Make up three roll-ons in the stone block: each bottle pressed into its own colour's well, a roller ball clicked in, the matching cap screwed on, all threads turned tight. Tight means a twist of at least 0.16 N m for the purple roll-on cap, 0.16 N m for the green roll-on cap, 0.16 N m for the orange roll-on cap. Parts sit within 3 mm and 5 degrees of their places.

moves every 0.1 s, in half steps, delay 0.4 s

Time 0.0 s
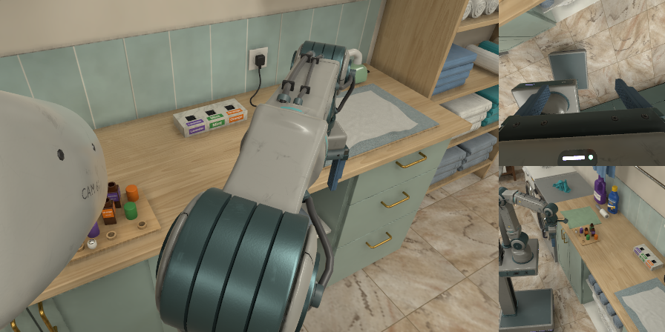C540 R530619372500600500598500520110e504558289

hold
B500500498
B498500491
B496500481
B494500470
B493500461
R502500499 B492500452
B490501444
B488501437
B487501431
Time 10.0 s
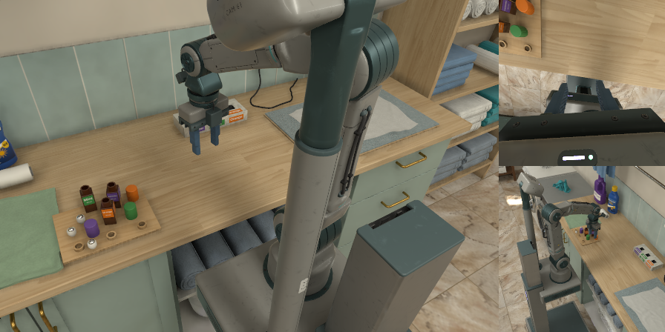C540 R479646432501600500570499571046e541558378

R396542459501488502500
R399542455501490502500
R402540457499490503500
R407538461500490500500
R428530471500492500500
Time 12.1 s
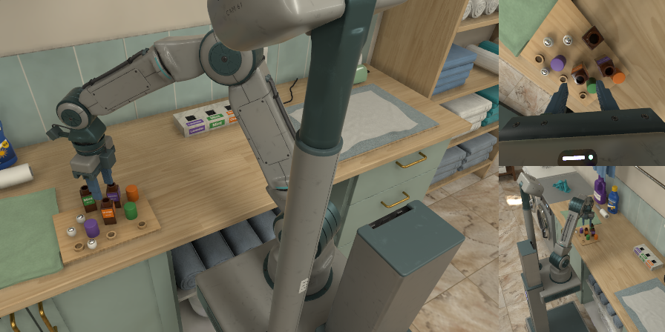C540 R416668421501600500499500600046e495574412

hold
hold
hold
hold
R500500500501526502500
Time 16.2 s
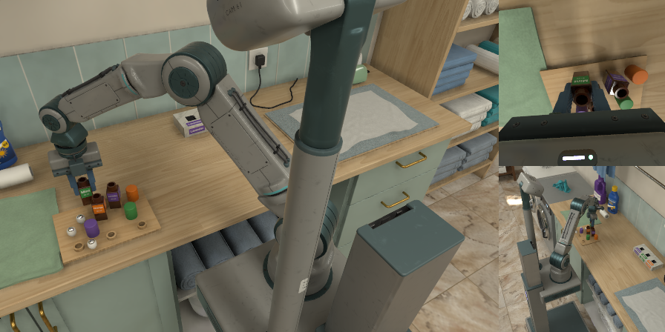C540 R404672427499600499590501544029e484580408

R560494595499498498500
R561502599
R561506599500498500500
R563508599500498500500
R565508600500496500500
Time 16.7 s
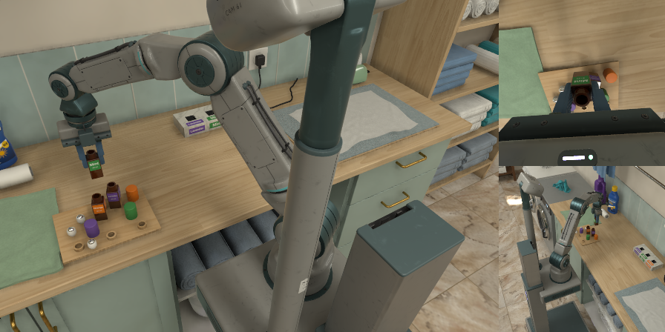C540 R413662442499600499590501544029e491576411

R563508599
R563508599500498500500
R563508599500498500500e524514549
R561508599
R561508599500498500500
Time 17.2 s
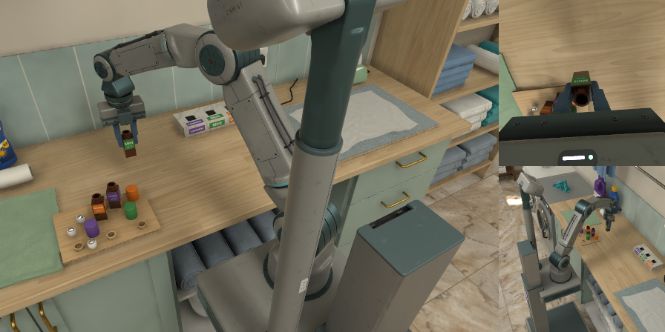C540 R428664466499600499588501547029e497576421

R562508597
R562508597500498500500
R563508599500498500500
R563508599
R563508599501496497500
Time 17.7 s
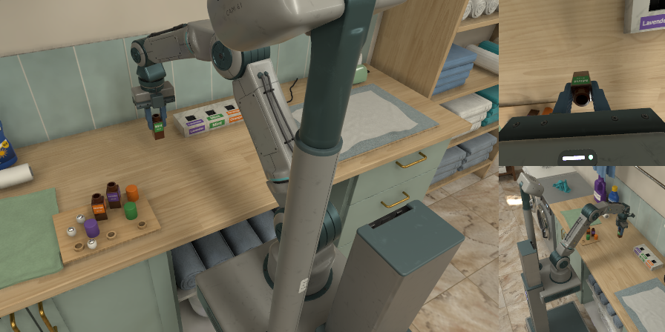C540 R444666491499600498588502548029e503581432

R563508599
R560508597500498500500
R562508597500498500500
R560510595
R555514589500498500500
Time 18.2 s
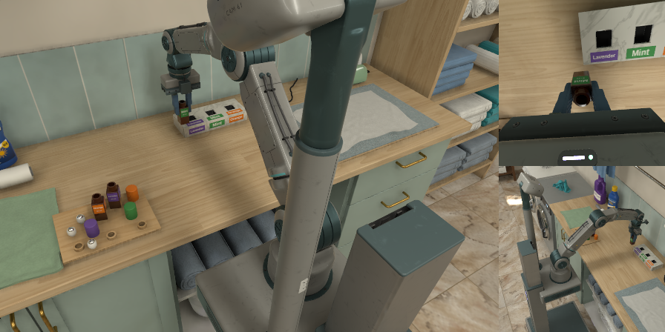C540 R459668516500600498586501550029e506590446

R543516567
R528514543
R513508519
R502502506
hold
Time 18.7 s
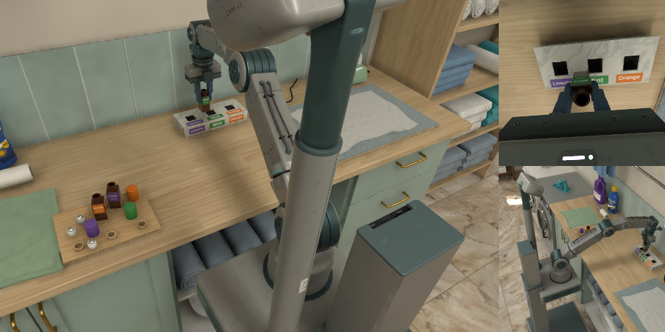C540 R473671538499600497586502552029e510606460

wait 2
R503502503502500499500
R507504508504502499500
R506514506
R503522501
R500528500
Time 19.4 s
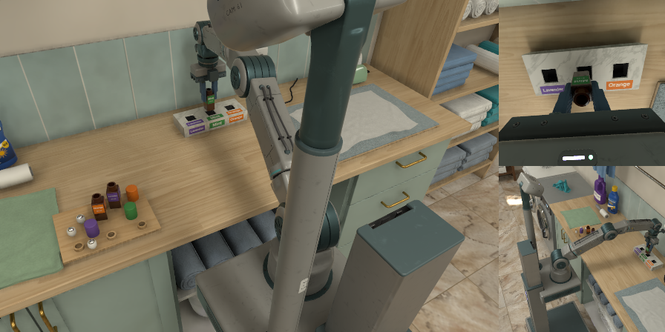C540 R475672541500600498586501551029e510609462

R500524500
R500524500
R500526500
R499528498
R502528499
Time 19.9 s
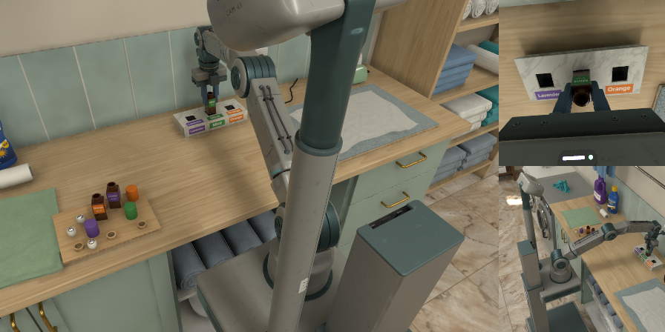C540 R475678542500600499586500551029e510609462

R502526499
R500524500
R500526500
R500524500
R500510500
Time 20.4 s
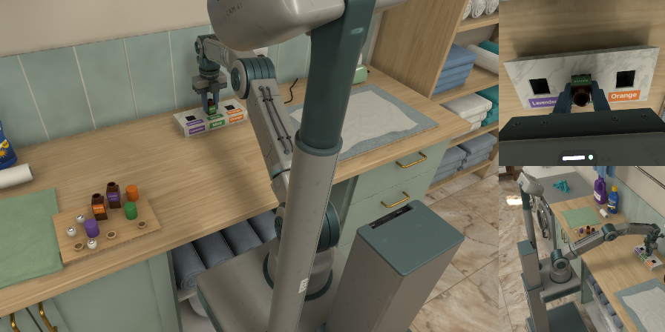C540 R476683542500600500586500551029e510610463

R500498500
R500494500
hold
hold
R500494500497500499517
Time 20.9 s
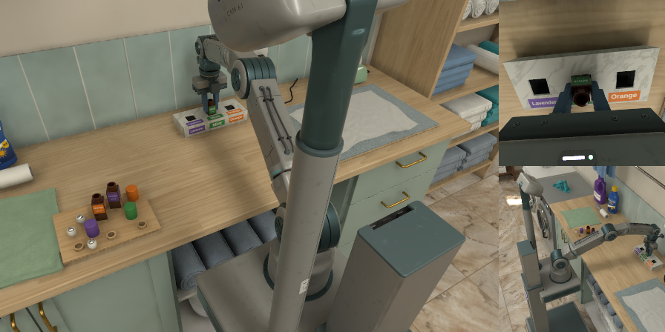C540 R476683542500600500586500551029e510610462

hold
hold
hold
R499498498
R499482498
R499462498
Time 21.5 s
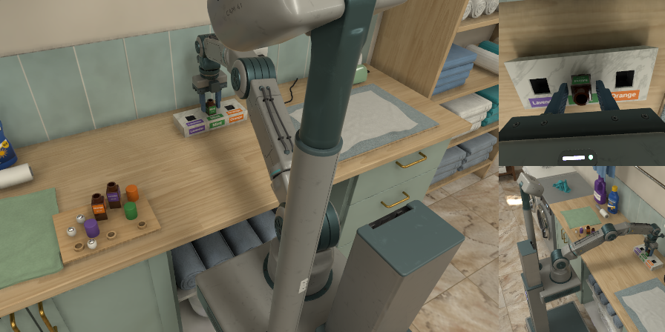C540 R475682542500600499586500551046e510610463

R497442492500498500500
R491434482500494500500
R474446452500486500500
R460464423500478500500
R450484401500470500500
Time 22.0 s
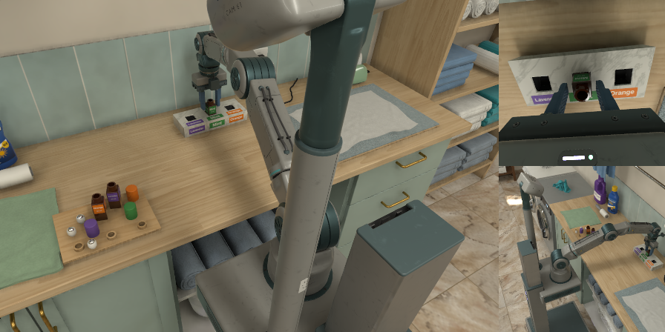C540 R475678542500600499586500551046e510609462

R448494396500468500500
R444500392498468501500
R444500392498468501500
R444502392498468501500
R445502394500466500500
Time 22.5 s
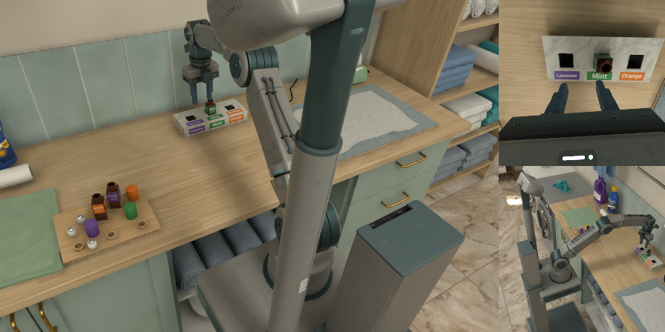C540 R467668525500600499576500565046e510592449

R445502394501468502500
R444502392499468503500
R446502392498468501500
R445502394500466500500
R444502392500466500500
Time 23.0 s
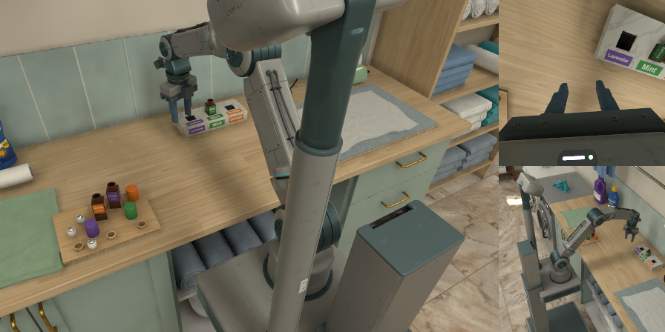C540 R453669498500600499555501584046e508580435

R444502392498468501500
R445502394498468501500
R445502394500468500500e487492475
R445500394500468500500
R444500392500468500500
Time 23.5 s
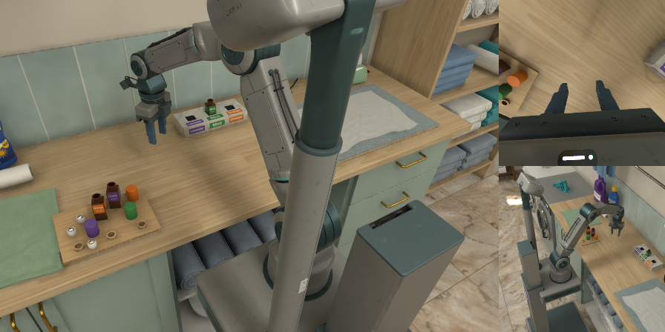C540 R440669471500600499529501596046e505575425

R444502392501468502500
R444504392501466502500
R448506396500468500500
R449508404498470501500
R460510425498476501500
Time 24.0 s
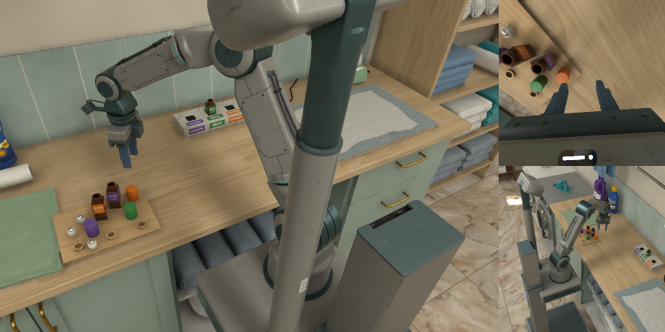C540 R426669445500600499501501600046e501573418

R476512451501484502500
R490508478
R495502491500498500500
R500500500
hold
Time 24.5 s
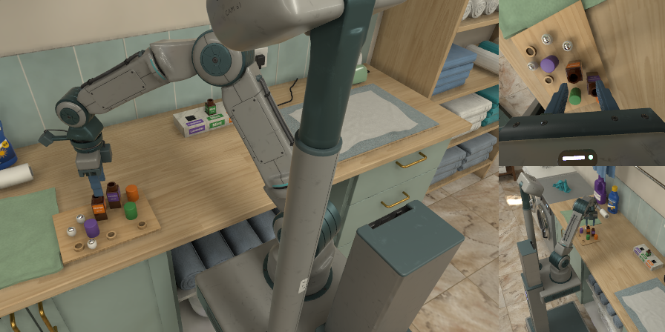C540 R415671423500600499478501598046e494575414

hold
hold
R501516502
R501536502500498500500
R501550502
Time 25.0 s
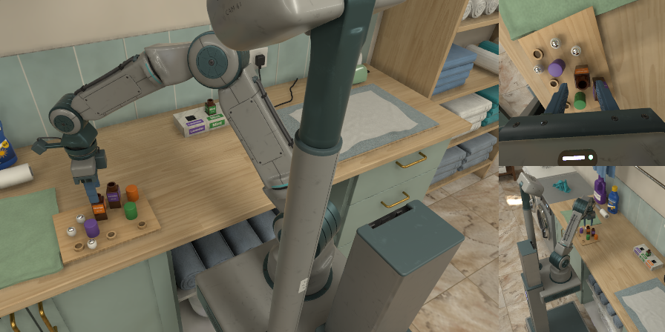C540 R414672420499600499475500597046e493576413

R500550500
R500538500
R500528500
R501514502
hold
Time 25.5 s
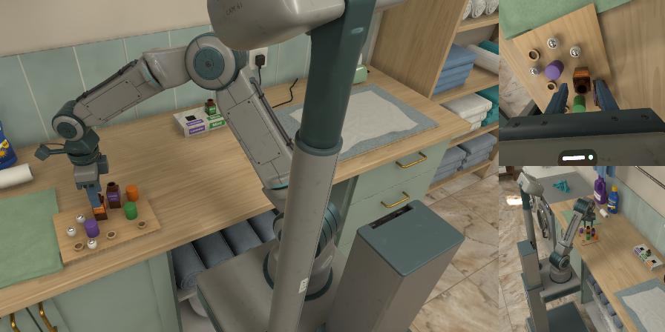C540 R414679420500600499474501597046e490578415

R502500499
R502500499500500500460
R500500500500500500460
R500500500500500500469
hold
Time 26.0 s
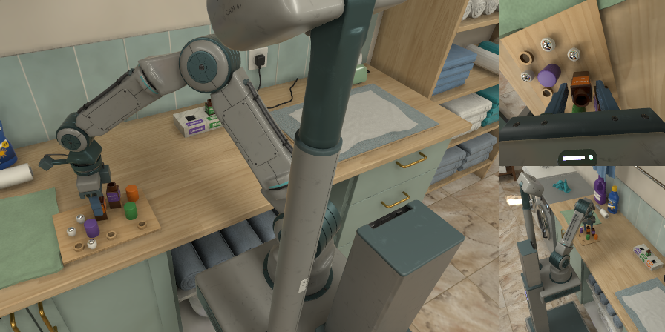C540 R414684420499600499474501597046e489579416

hold
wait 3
R500480500
R500456500
R500422500
R503402503
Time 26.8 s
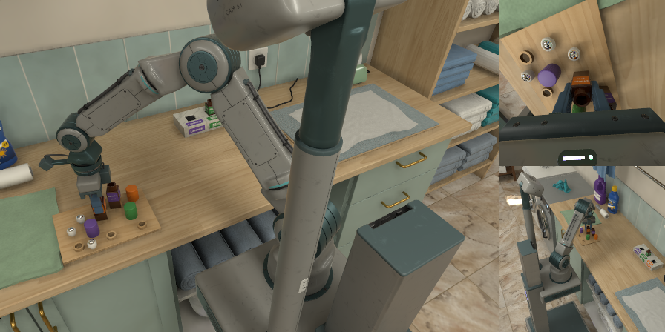C540 R414684420499600499474500597029e489579416

R510406516500504500500
R520428533498508501500
R537456563498516501500
R551474588500524500500
R562490601499528498500
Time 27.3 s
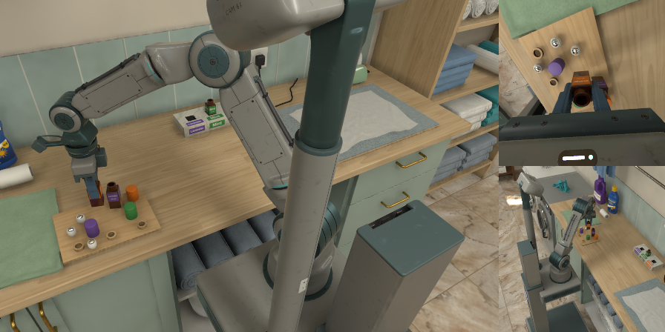C540 R414666421499600500475500597029e495574412

R565496604499528498500
R565500604499528498500
R564498607500528500500
R563498605500528500500
R564500607500528500500
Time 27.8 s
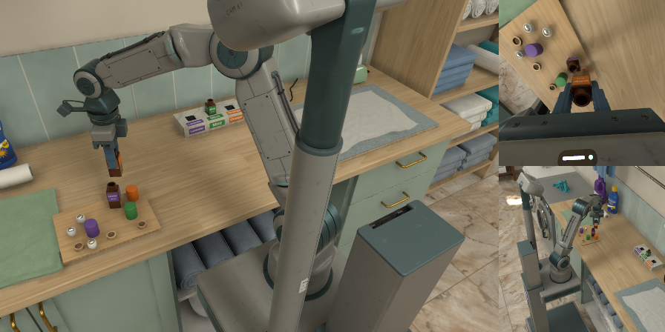C540 R427660442499600498494501600029e505571415

R565500604499528498500
R563500605501528497500
R563500605501528497500
R564500602500528500500
R565498604500528500500
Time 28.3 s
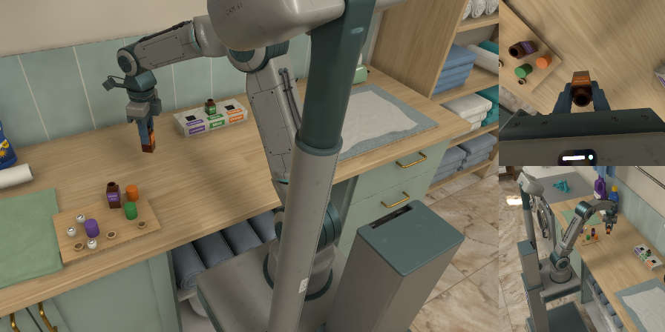C540 R441660466499600498516502599029e510571421

R565500604500526500500
R562500603501526497500
R563500605501528497500
R563498605500528500500
R562500603500528500500
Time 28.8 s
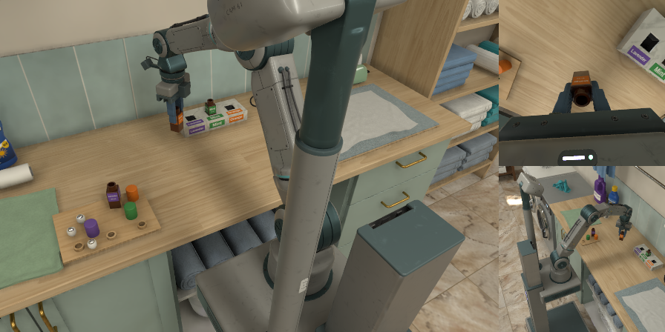C540 R458660494500600498541502591029e514576432

R564500602500528500500
R562500603501528497500
R563500605501528497500
R562502603501528497500
R560508597502526499500
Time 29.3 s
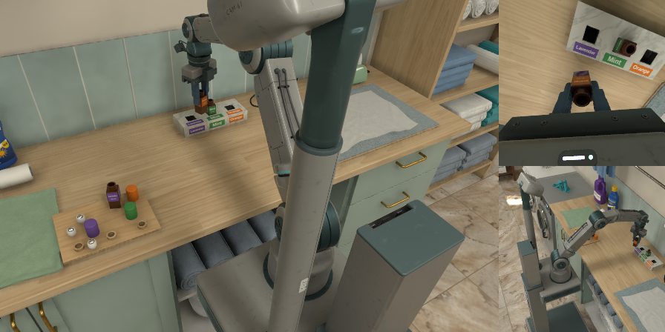C540 R474660520500600497562502579029e515586446

R554514591504524501500
R542532570504522501500
R527550546502520499500
R512556521500516500500
R503550509499512498500
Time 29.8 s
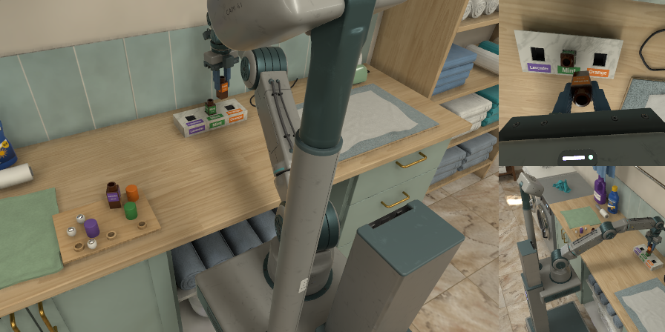C540 R487661543501600498577501564029e516602460

R501532502499508498500
R499514498
hold
hold
R500498500
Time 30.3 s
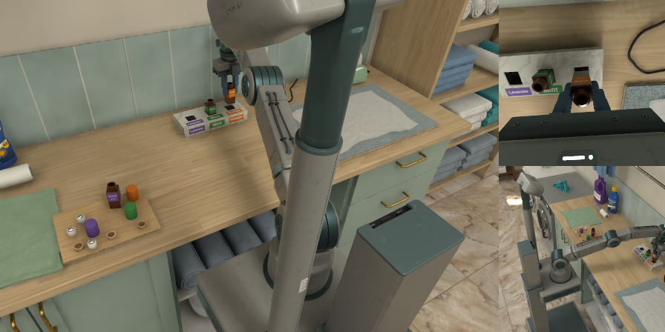C540 R492673552501600498586500551029e516619469

R500502500
R500510500501500502500
R500518500
R502520499
R500522500502500499500
R500524500
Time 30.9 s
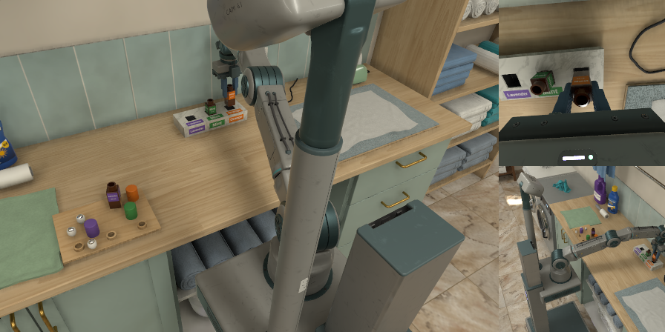C540 R492674552501600498586500551029e517618468

R500528500
R502528499
R502528499
R500526500
R500524500
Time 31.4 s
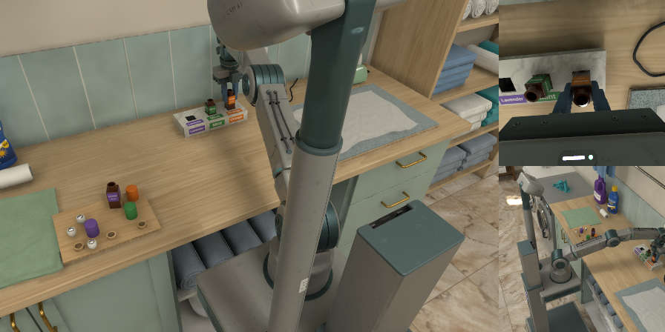C540 R492679552501600499586500551029e517617468

R500526500
R500520500
R500506500
R500496500
R500494500
